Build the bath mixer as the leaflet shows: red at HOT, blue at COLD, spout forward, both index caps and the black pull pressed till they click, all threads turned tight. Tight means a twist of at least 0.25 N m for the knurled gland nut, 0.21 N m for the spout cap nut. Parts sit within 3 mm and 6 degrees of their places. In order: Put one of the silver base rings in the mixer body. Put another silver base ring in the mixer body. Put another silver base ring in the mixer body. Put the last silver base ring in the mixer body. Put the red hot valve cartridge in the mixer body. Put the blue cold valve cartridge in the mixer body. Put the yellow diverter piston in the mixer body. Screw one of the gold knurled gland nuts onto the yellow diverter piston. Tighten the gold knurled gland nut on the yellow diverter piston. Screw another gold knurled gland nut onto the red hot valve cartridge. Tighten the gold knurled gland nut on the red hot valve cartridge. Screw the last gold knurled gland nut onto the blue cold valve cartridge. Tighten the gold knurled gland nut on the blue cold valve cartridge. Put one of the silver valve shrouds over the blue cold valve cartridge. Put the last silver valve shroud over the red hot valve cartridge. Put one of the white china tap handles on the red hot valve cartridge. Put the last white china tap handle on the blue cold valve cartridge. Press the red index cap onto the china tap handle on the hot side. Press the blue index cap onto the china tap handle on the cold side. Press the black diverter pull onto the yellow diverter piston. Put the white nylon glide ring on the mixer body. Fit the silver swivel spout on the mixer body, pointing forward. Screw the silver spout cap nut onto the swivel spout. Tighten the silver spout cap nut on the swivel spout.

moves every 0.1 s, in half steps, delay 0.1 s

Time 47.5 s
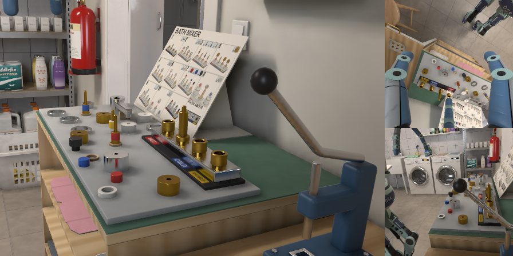C516 R434501403499600500458500591142t500418647i571541647m429541647e350418407

hold
B505501500
B517504500
B532507500
B545510500
B552511499
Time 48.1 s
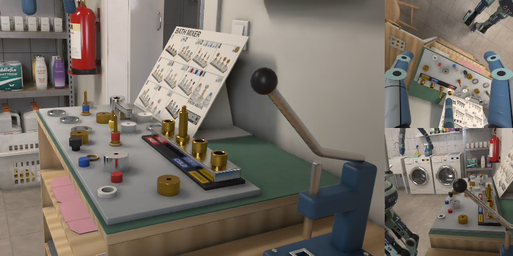C516 R441500409500600500458500591142t500418647i571541647m429541647e355418411

B553511499
B548510500
B537508500
B522505500
hold
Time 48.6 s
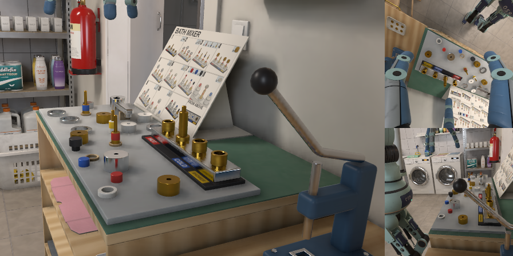C516 R462501425499600500458500591142t500418647i571541647m429541647e376418427

hold
hold
hold
hold
hold
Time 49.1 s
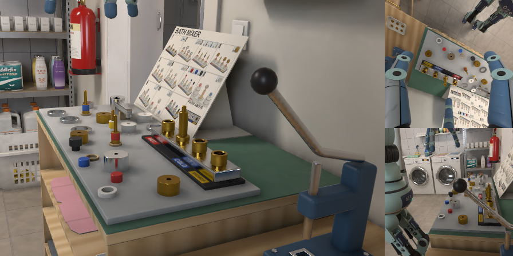C516 R462501424499600500458500591142t500418647i571541647m429541647e377418428

hold
R491516518t500503500i497498500m503498500
R486534539500498500500t500512500i490494500m510494500
R480544549i490494500m510494500
R478546551500498500500t500510499i491495499m509495499
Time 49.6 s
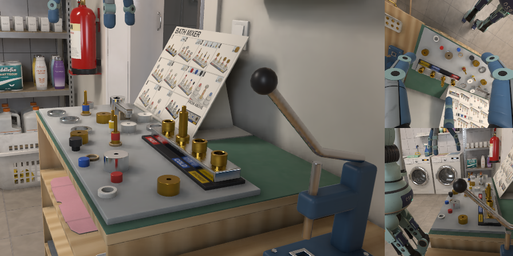C516 R460506430499600500457500590132t500426647i564537647m436537647e377418429

R478546553t500507499i491495499m509495499
R478546553502498500500t500506500i490495500m510495500
R478546553t500505500i489494500m511494500
R478546551500498500500t500506500i489494500m511494500
R478548553500498500500t500507500i490494500m510494500
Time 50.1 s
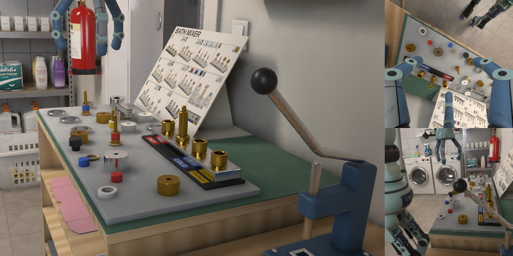C516 R454519444499600500456500590102t500437646i549529647m451529647e377418432

R478546553502498500500t500508500i490494500m510494500
R478548553502498500500t500509500i490494500m510494500
R478546551t500509500i496497500m504497500
R478546553502498500500t500509500i496497500m504497500
R478548553t500512500i497498500m503498500
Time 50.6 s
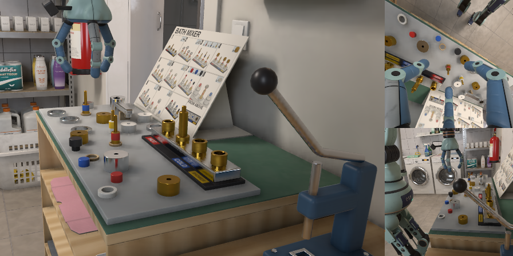C516 R448532459500600500455500589074t500450646i537521647m463521647e380420436

R480546553500498500500t500503500i494497499m506497499
R478546551500496500500t500514497i480489494m520489494
R478546553t500504499i495498499m505498499
R478548553502498500500t500516497i486492496m514492496
R478548553t500497502i510506503m490506503
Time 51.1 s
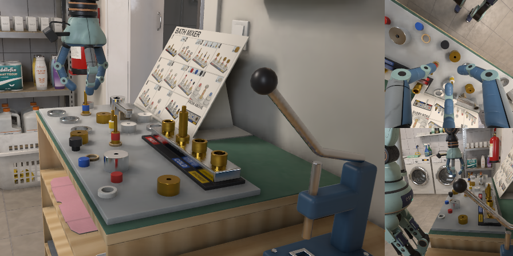C516 R442545473500600499452500588046t500464645i524514644m476514644e385423443

R478546553502498500500
R478546553
R478546551502498500500
R478548551
R480548547500498500500
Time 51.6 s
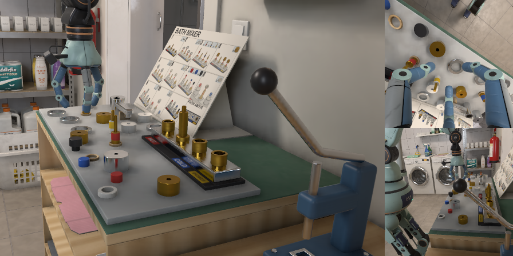C516 R437558488500600500451500587061t500461647i533519647m467519647e391429453

R487548533
R495542518
R496526506
hold
hold
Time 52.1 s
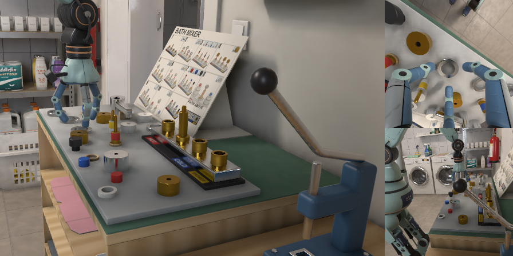C516 R434568494500600499450500587062t500461647i533520647m467520647e396435461

hold
R504514498502500498500
R504526498t500505500i496497500m504497500
R502528498
R502524500t500506500i496497500m504497500
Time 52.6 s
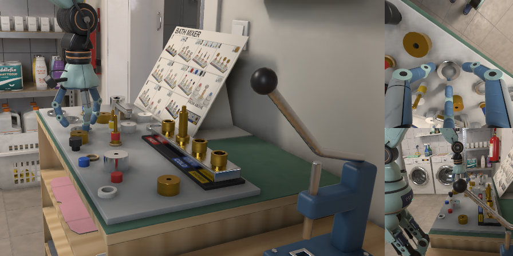C516 R435571494500600500450500587058t500463647i532518647m468518647e397436461

R500514500t500506500i496498500m504498500
Rt500506500i496498500m504498500
Rt500501500i496498500m504498500
Rt500502499i499499500m501500500
Rt500507498i493496498m507496498
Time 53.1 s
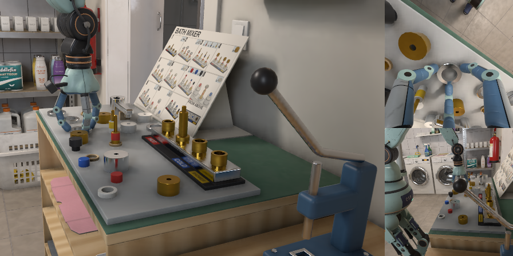C516 R435573493500600500450500587049t500468647i529517647m472516647e398438463

Rt500512496i487492495m513492495
Rt500515495i482490493m517490493
hold
hold
R508474496
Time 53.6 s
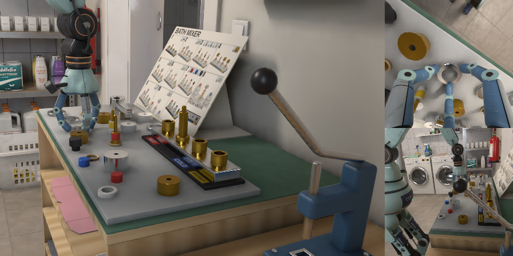C516 R435574493500600500450500587046t500470646i528516646m474515646e398438463

R518446489
R535428479500502500500
R547428470500504500500
R543444474500504500500
R535460481
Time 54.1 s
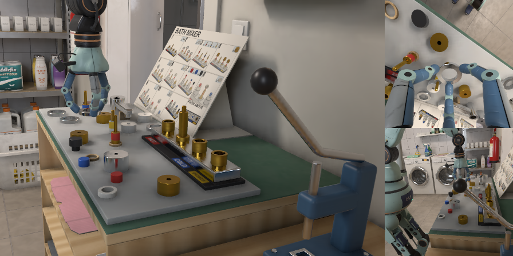C516 R443559488501600501452499588045t500470646i528516646m474515646e395432455

R537472478498504500500
R549476470498504500500
R566476461500506500500
R580474453500506500500
R586476448500506500500
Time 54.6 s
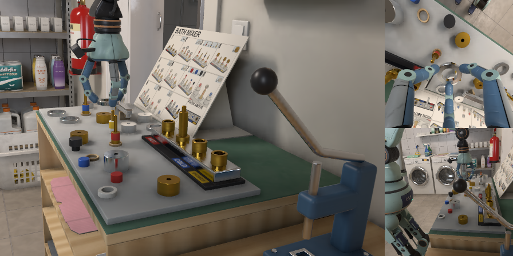C516 R456551480500600501456499590045t500470646i528516646m474515646e397431450

R588478448500508500500
R586480448498508498500
R588480446498508498500
R588480446500508498500
R586482448500506500500
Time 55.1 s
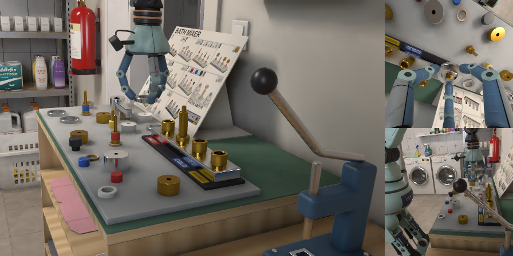C516 R480545466500600500462500593045t500470646i528516646m474515646e407437445

R574488457500506500500
R561498463500506498500
R545510474
R535524479498502498500
R541544476500504500500
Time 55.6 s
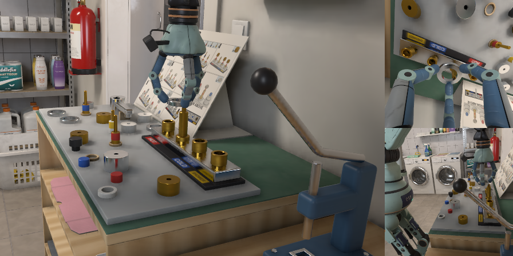C516 R497544455500600501466499594045t500470646i528516646m474515646e418447441

R549558472500504500500
R545556474500504498500
R533544481
R516522489
hold
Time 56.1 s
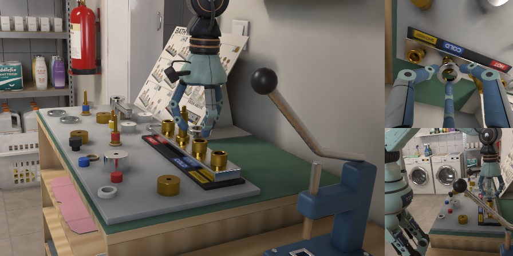C516 R508557449500600501469499595045t500470646i528516646m474515646e428460439

hold
hold
R500508498
R500516496
R500520496t500513496i483491494m515489493
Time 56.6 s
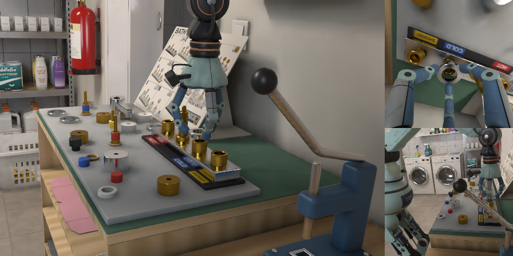C516 R508559449501600501469500595045t500470646i528516646m474515646e428461439

R498520500
R498528500
R500534500
R500522500
hold
